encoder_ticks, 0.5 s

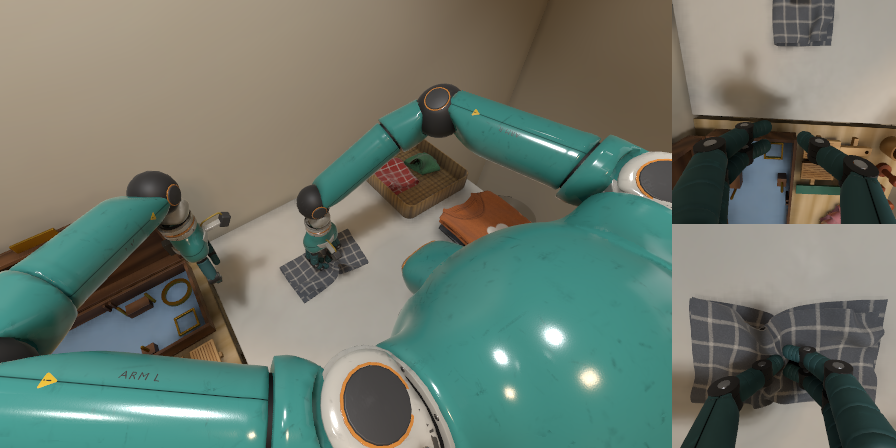R joints 106 13 -105 77 102 -60 -13, 418 92 818, 0 0 -100, -8 100 0, 0, tips 0 -9 146, 12 6 147, -12 5 147. L joints 107 84 -101 106 -75 74 -140, 445 336 974, 0 0 -100, -100 -1 0, 27, tips 0 23 145, 12 -21 146, -12 -22 146. Torso joints 474. Base. Camera 1 254 1545, 55 -27 -79, -53 -85 -8
3259,2197,854,2928,3214,1369,1900,0,0,-9,146,12,6,147,-12,5,147,3264,3007,903,3252,1192,2890,450,27,0,23,145,12,-21,146,-12,-22,146,474,0,0,2048

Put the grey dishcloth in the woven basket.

3328,2268,892,2994,3261,1320,1891,0,0,9,136,12,-9,140,-12,-8,140,3266,3007,904,3253,1192,2891,451,27,0,23,145,12,-22,146,-12,-22,146,473,0,0,2048
